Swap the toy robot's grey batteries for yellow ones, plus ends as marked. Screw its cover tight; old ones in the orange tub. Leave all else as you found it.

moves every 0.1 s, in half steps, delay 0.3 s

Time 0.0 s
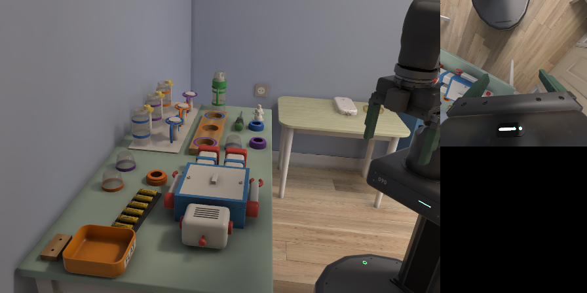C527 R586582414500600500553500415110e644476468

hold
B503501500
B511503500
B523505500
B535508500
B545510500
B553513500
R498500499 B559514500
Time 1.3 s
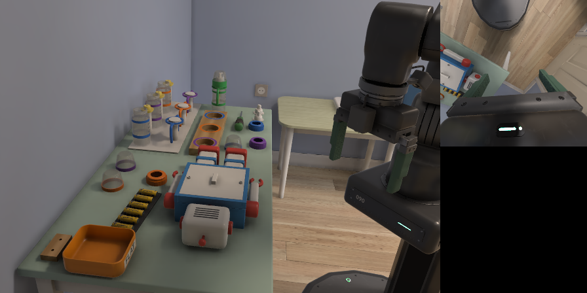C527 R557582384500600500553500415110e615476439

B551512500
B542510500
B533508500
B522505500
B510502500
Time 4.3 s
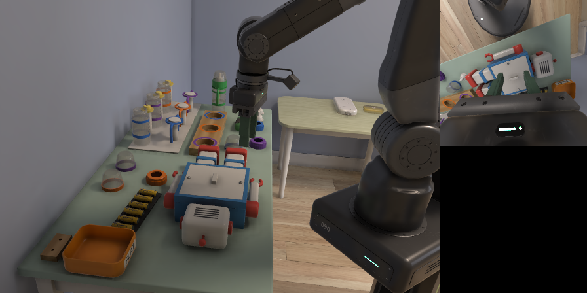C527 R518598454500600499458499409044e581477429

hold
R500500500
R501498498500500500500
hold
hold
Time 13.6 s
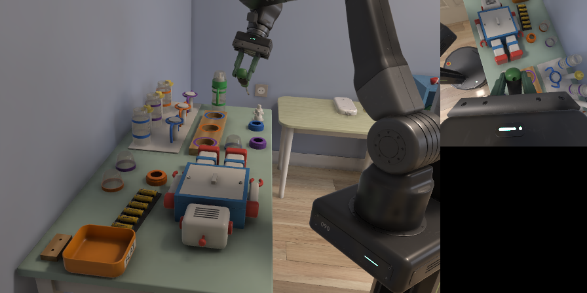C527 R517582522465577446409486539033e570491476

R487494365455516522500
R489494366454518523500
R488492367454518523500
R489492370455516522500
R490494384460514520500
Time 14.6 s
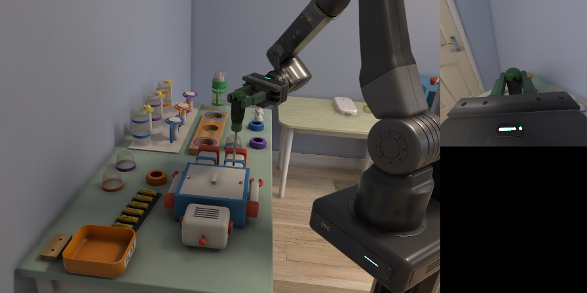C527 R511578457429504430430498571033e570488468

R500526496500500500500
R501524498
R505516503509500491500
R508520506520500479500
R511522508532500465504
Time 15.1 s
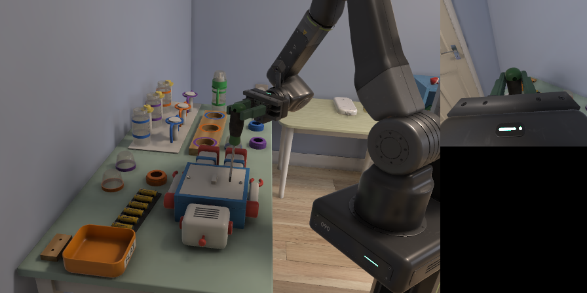C527 R511583453428498431431500572033e565492475

R512524511541500456500
R510524507546500452500
R507520504546502450500
R506518501547502448500
R506516501547500448500
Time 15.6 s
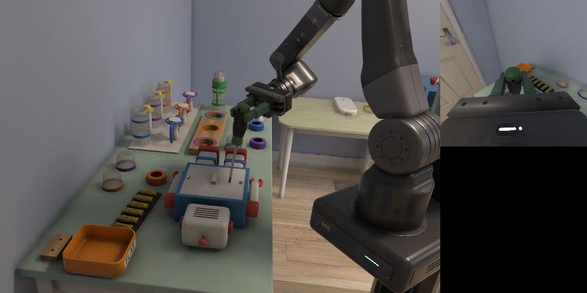C527 R514586456432531434430500572032e576482456

R506514501546500447500
R505512503546500447500
R507512504546500450500
R507510504545502453500
R505508503536502460500
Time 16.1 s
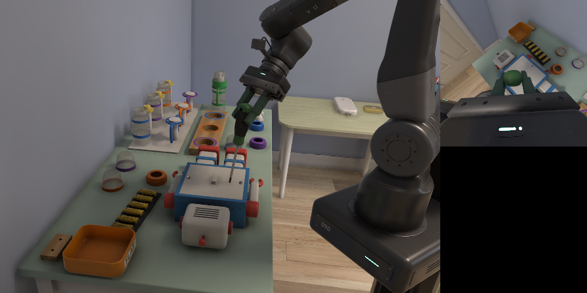C527 R515588458456579457431500572032e588476434

R502506501529500470500
R502504501516500481500
hold
R502504501504500497506
R502504501503500499500
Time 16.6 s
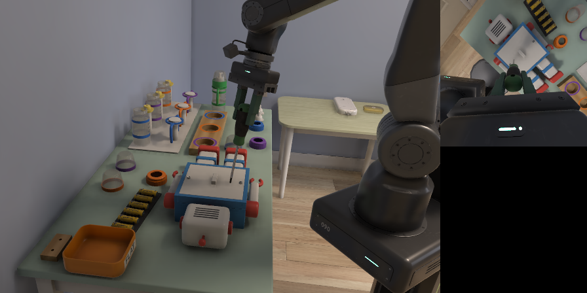C527 R516589458486598486431500572032e588476430

hold
hold
hold
hold
hold
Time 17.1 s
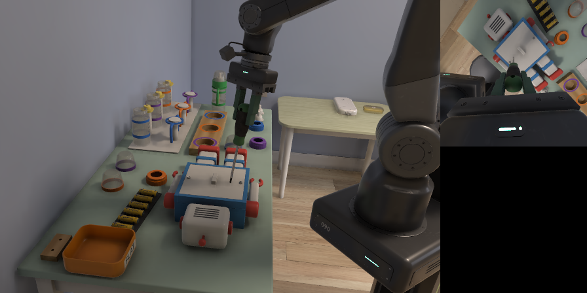C527 R516590459487598487431501572031e588476430

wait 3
R501490498501500498490
R500476496502506496500
R502470488507538490500
R509476478509572482500
R511490474510580480500
R509502478509570482500
R505506487506542489500
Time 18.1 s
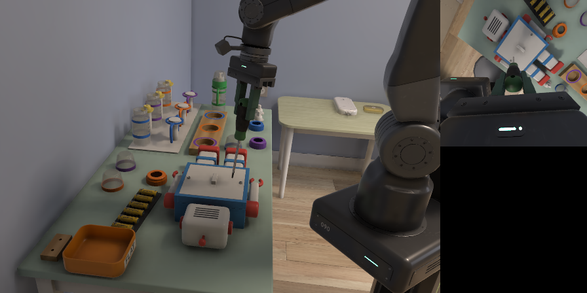C527 R517585456493600494453502588031e592475428

R503502495502516496500
hold
hold
hold
hold
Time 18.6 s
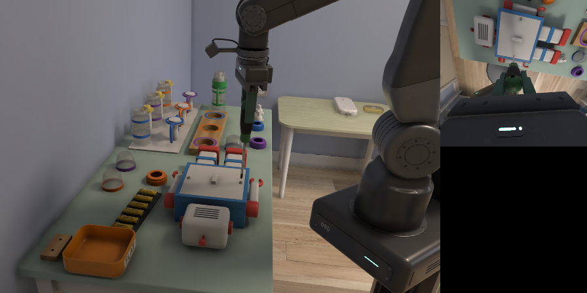C527 R518585453500600500484500599031e591475428

hold
R500500500
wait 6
R503506499
R502514501
R500516500
R500514500
R501514498
R503516499500492500500
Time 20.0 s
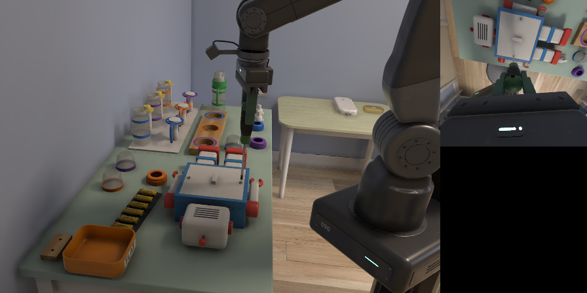C527 R518587454500600500484500599031e589475428

R501516498500452500500
R500516500501410498500
R498516499501388498500
R499516502500382500500
R499516502500382500500
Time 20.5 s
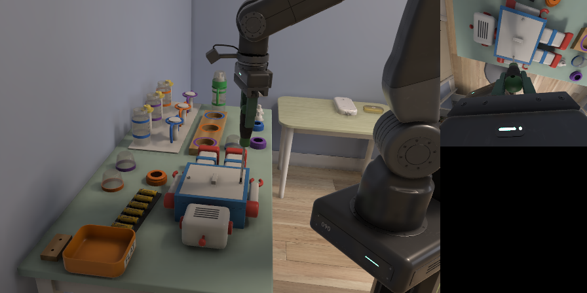C527 R518588454500600500462500592031e588475428

R498516499500382500500
R496516498502382501500
R496516498502382501500
R496516498500382500500
R496516498500380500500
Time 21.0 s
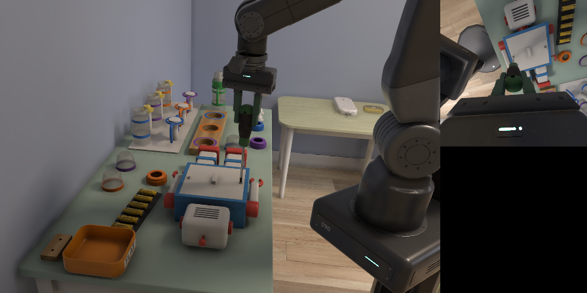C527 R518588454500600500401500512031e588476428

R497516496500380500500
R499516497502390501500
R499516497500430500500
R501516498500472500500
hold
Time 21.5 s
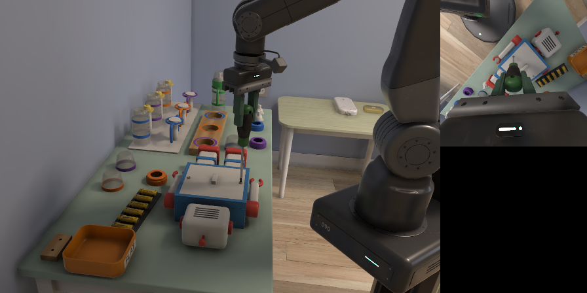C527 R517588454500600500443500418031e587476428

R501516498
R501516498500494500500
R501512498500456500500
R502510496500416500500
R502510496500398500500
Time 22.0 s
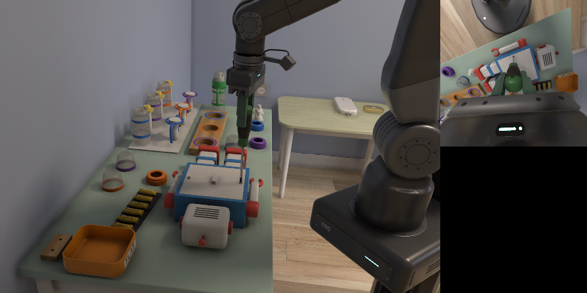C527 R517588454500600500462500408031e587476428

R502510496500394500500
R502510496500392500500
R502510496500392500500
R502510496500392500500
R504510497500392500500
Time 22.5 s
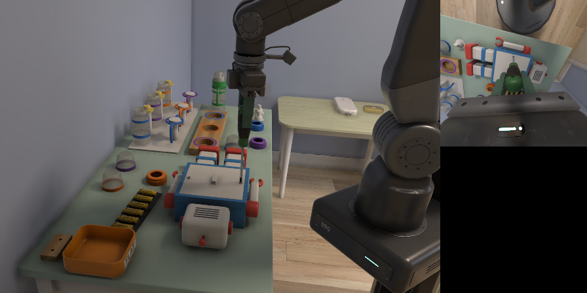C527 R517588453500600500538500407031e588476428

R504510497500392500500
R504510497500392500500
R503510499498392499500
R504510500498392499500
R504510500500392500500
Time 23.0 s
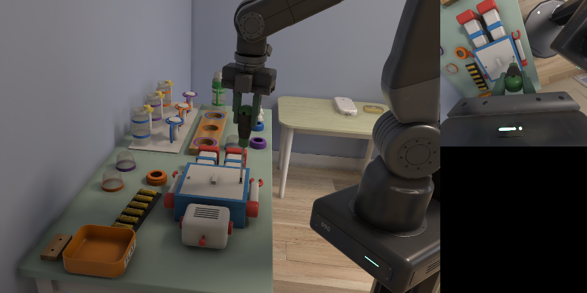C527 R517588453500600500598500480031e588476428

R504510500500392500500
R503510499500394500500
R502510501500400500500
R503510499500436500500
R503510499498474499500
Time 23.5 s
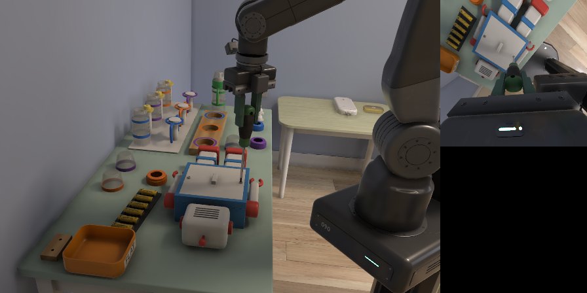C527 R518588453500600500571500570031e589476428

hold
hold
R501498498500506500500
R501488498500518500500
R501486498498552499500
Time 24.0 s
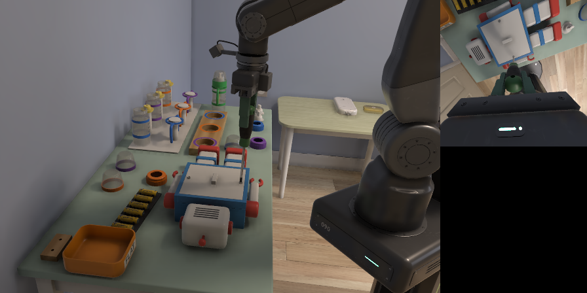C527 R518588453500600500539500592031e589476428

R502492501500586500500
R501498503500606500500
R500500500500614500500
R500500500500616500500
R500500500501616498500
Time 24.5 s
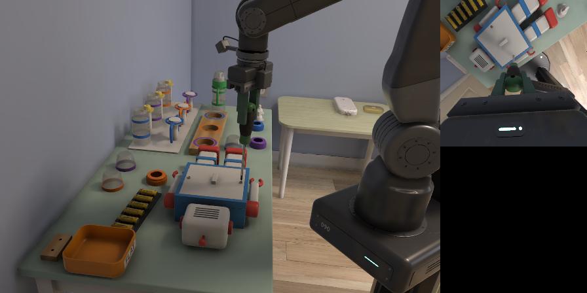C527 R518586453500600500576500565031e590475428

R500498500500618500500
R500498500500618500500
R500500500500618500500
R500500500500618500500
R500500500500618500500
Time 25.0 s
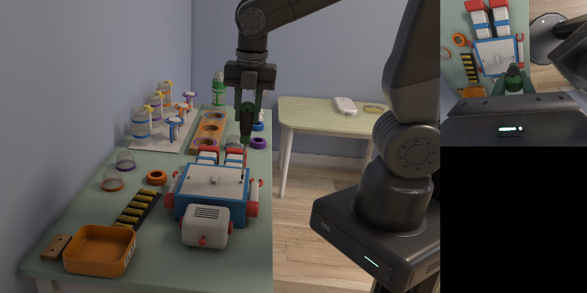C527 R518586454500600500593500464031e590475428

R502498501500618500500
R500500500500618500500
R500500500500618500500
R500500500500618500500
R500498500500618500500
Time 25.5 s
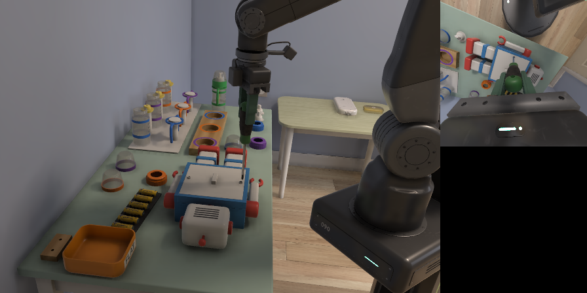C527 R518586454500600500512500401031e590475428

R500498500500618500500
R501500498500620500500
R503500499500620500500
R503498499500618500500
R501498498500618500500
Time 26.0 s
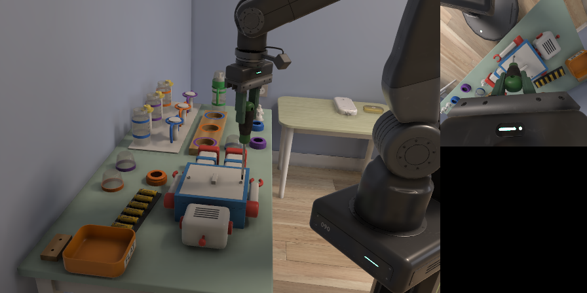C527 R518586454500600500418500443031e589475428

R501500498502610501500
R500500500502570501500
R500498500499526502500
hold
R501500498500500500500
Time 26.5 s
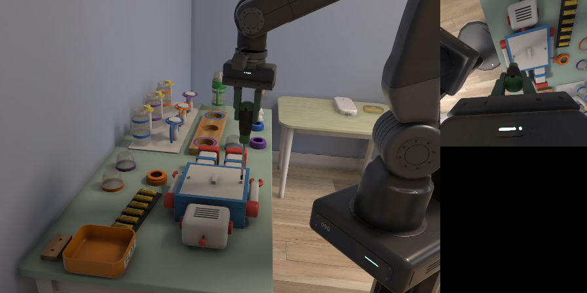C527 R518587454500600501409500541031e589475428

hold
hold
R503506499
R503512499500492500500
R500514500500452500500
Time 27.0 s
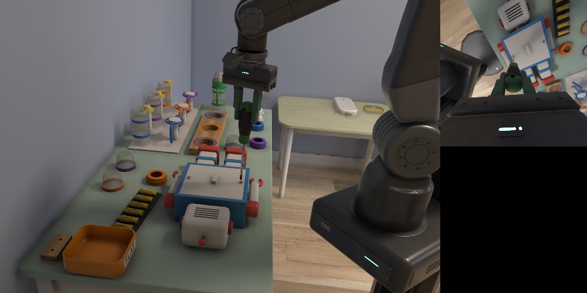C527 R518587454500600500411500546031e589475428

R498510499500408500500
R498508499500386500500
R498508499500382500500
R496508498500382500500
R497508496502382501500
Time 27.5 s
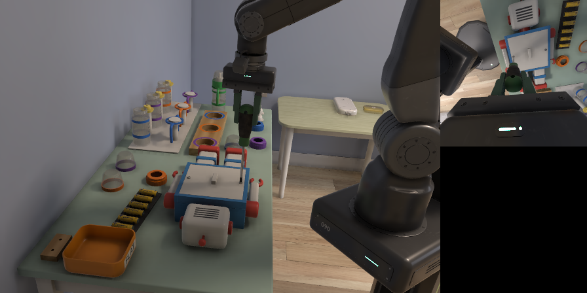C527 R518588454500600500400500503031e588476428

R497508496502380501500
R499508497500380500500
R499508497500380500500
R500508496500380500500
R502508496500382500500
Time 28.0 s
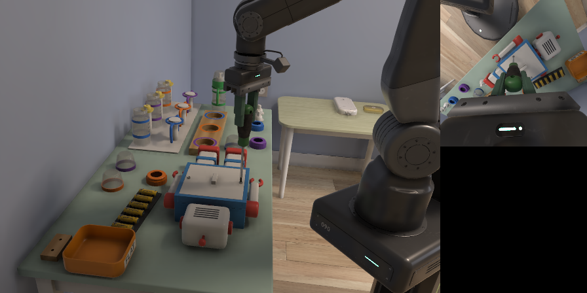C527 R517588454500600500451500413031e587476428

R502508496500382500500
R502508496500380500500
R504508497500380500500
R504508497500382500500
R504508497500382500500
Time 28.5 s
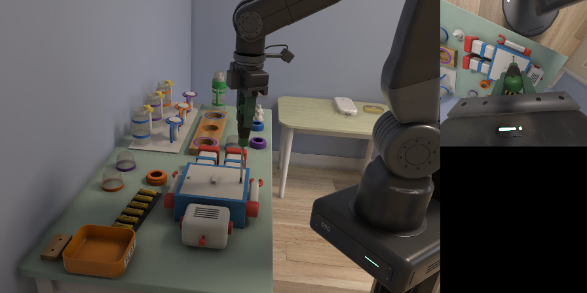C527 R517588453500600500554500416031e588476428

R504508497500380500500
R504508500500380500500
R504508500500380500500
R504508500500382500500
R504508502500382500500
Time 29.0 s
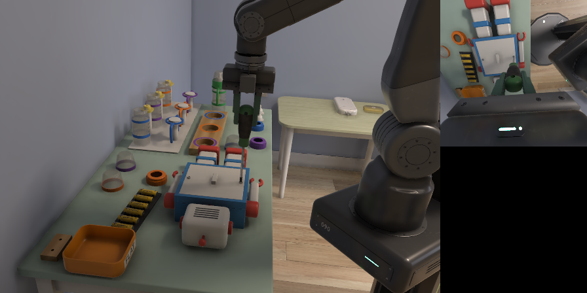C527 R518588453500600500600500509031e588476428

R504508502500388500500
R502508501500428500500
hold
hold
hold
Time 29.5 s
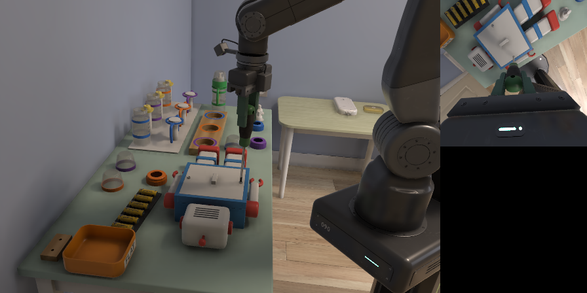C527 R518588453500600500544500590031e589475428

R501496498500504500500
R501486498501516498500
R500484500500550500500
R500492500500586500500
R502498501500608500500
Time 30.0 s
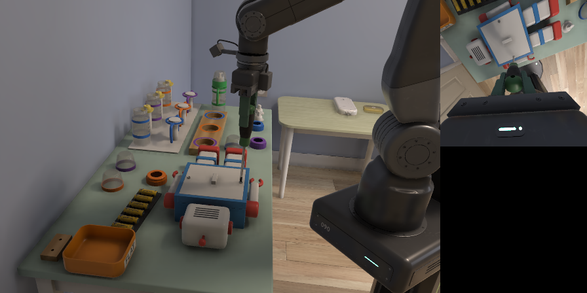C527 R518587453500600500544500590031e590476428

R500500500500614500500
R500500500500616500500
R500500500500618500500
R500498500500618500500
R500498500500618500500
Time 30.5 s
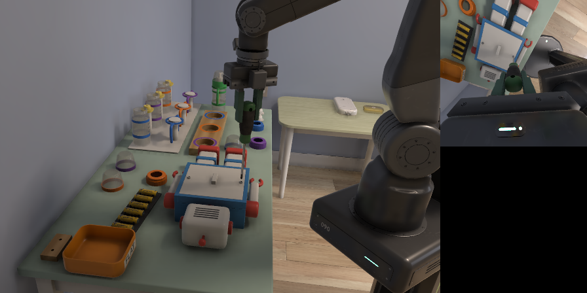C527 R518586453500600500598500518031e590475428

R500498500500618500500
R502500501500618500500
R502500501500618500500
R500500500500618500500
R500500500498618499500
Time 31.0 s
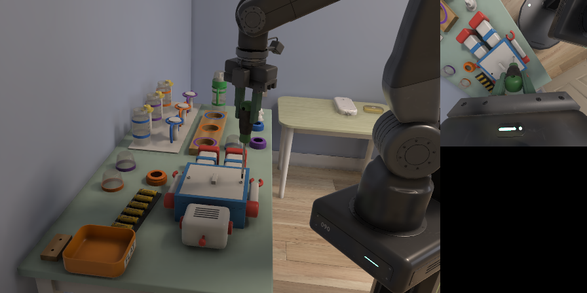C527 R518586454500600500561500421031e590475428

R500498500498618499500
R500498500500618500500
R501500498500618500500
R501500498500618500500
R501500498500618500500
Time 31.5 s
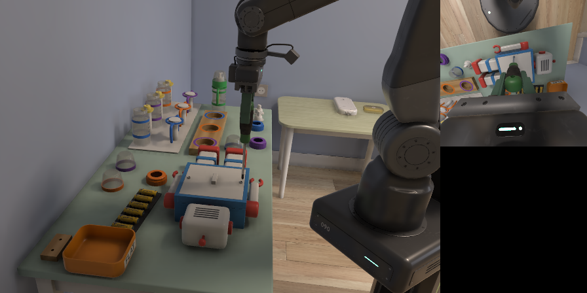C527 R518586454500600500459500409031e590475428

R501498498500618500500
R503498499500618500500
R502498501500618500500
R500500500500612500500
R500500500500570500500
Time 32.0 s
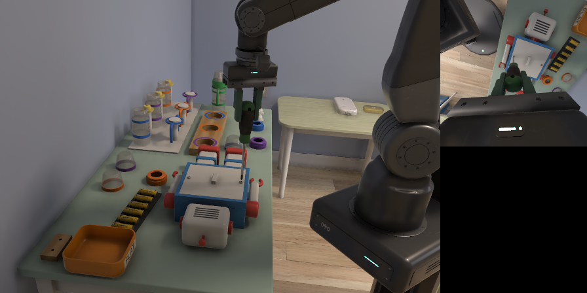C527 R518586454500600500400500494031e590475428

R501500498500526500500
hold
hold
R501506498
R500514500500492500500
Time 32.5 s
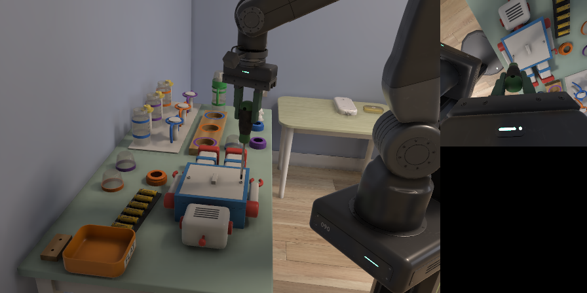C527 R518586454500600500411500546031e590475428

R498516499500452500500
R498510499502408501500
R498508499502386501500
R498508499500382500500
R496508498500382500500
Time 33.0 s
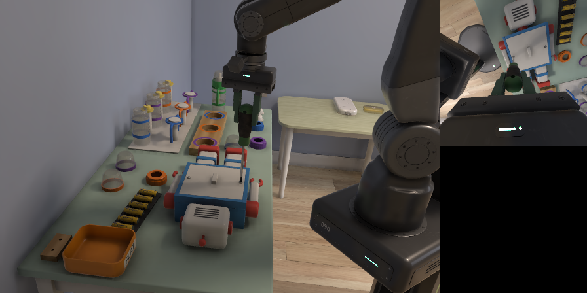C527 R518588454500600500401500513031e588476428

R497508496500380500500
R497508496500380500500
R500508496500380500500
R500508496499382502500
R500508496499382502500
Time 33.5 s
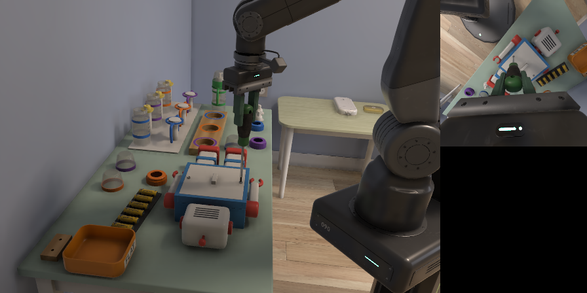C527 R517588454500600500442500419031e588476428

R500508496500380500500
R500508496500380500500
R502508496500380500500
R504508497498380499500
R504508497500380500500
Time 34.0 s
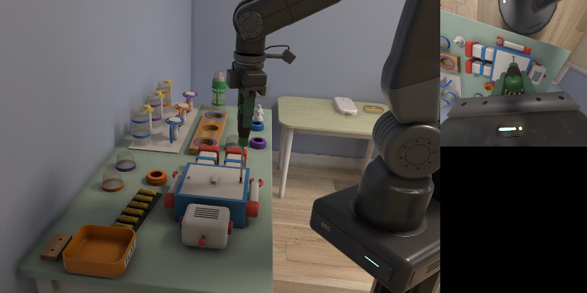C527 R517588453500600500545500410031e588476428

R504508497500382500500
R504508497500382500500
R504508500500380500500
R504508500500380500500
R504508500500380500500
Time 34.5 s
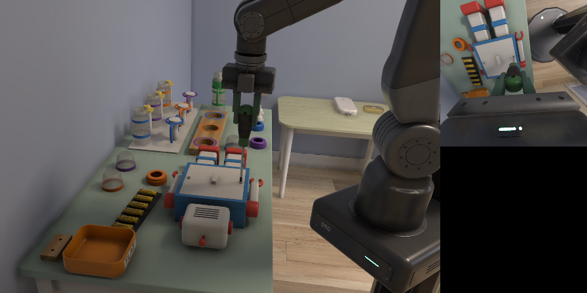C527 R517588453500600500600500497031e588476428

R504508502500380500500
R502508501500390500500
R502508501500430500500
R500508500500472500500
hold
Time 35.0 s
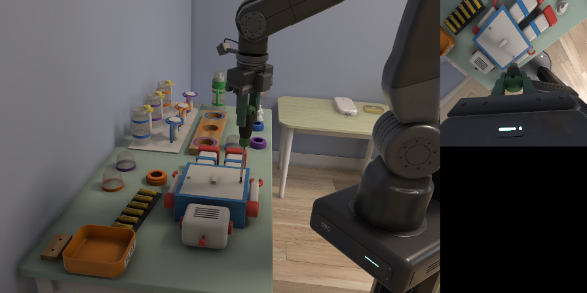C527 R518588453500600500551500586031e589476428

hold
R501496498500506500500
R501486498500518500500
R502484501500550500500
R502492501500584500500
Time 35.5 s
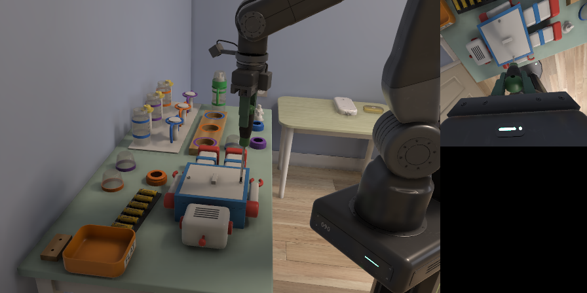C527 R518588453500600500541500591031e589476428

R500498500500606500500
R500500500500614500500
R500500500500618500500
R500500500500618500500
R500498500500618500500
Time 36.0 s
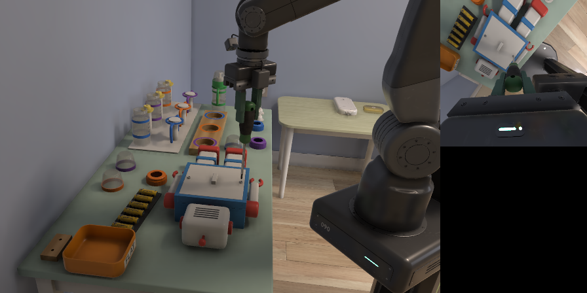C527 R518586453500600500592500538031e590475428

R500498500500618500500
R500498500500618500500
R500500500500618500500
R500500500500618500500
R502500501498618499500
